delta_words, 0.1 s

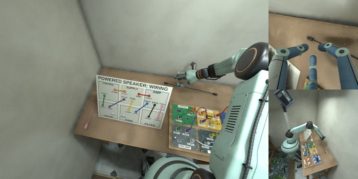R 322 670 510, -54 77 33, 67 63 -39, 27, tips 0 -21 146, 19 11 146, -18 10 147. Base. Camera 754, 0 84 54, 100 0 0

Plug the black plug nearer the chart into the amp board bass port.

R left 24 down 18 away 8 tipleft 1 close 1t500500500i500500500m500500500
